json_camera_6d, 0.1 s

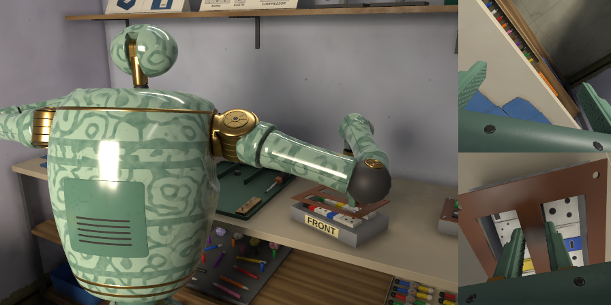R 362 138 1162, 8 97 25, -77 22 -61, 25. L -498 24 1452, 2 95 31, -98 8 -18, 110. Base. Camera 595, -2 -95 -31
{"right": {"position": [0.362, 0.138, 1.162], "rotation": [0.639, 0.145, -0.756, -0.766, 0.216, -0.606], "gripper": 0.025}, "left": {"position": [-0.498, 0.024, 1.452], "rotation": [0.195, 0.299, -0.934, -0.981, 0.078, -0.179], "gripper": 0.110}, "base": [0.000, 0.000, 0.000]}

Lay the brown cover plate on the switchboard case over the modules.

{"right": {"position": [0.363, 0.140, 1.162], "rotation": [0.634, 0.144, -0.760, -0.770, 0.214, -0.602], "gripper": 0.016}, "left": {"position": [-0.498, 0.025, 1.452], "rotation": [0.194, 0.298, -0.934, -0.981, 0.077, -0.179], "gripper": 0.110}, "base": [0.000, 0.000, -0.001]}
